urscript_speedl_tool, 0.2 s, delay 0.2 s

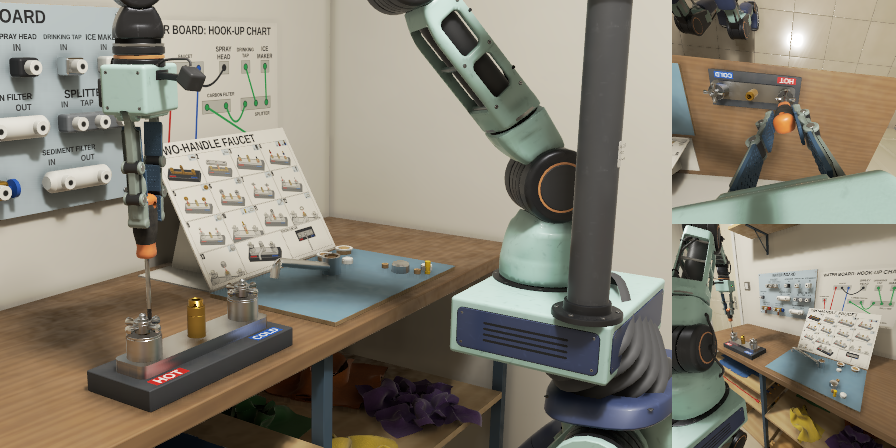R -242 215 1073, 0 100 1, -24 1 -97, 31. Base. Camera 467, 0 21 98, 100 -1 0

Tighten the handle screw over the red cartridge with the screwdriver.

speedl(in_tool([0.000, 0.000, 0.000, 0.00, 0.00, 0.00]), a=5)
rq_move(255)
set_base([0.000, 0.000, 0.00])
